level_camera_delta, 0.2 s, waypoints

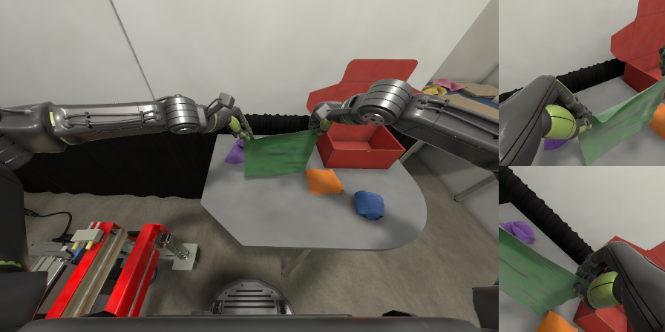R 207 320 429, -3 98 20, -18 -21 96, 0, tips 16 43 122, 21 57 124, 4 59 125, -13 55 122, -27 56 109. L -5 327 428, 56 82 6, -16 18 -97, 0, tips 16 -38 126, 21 -52 126, 4 -51 127, -12 -47 121, -28 -49 109. Base. Head 0 48. Camera 1361, 0 74 67, 100 0 0

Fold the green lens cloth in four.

R501507512500503500499t501509496i499495498m500497499r500501500l500500500 L500507511500499495500t501478492i499512496m500506497r500499500l500500500 B500500500
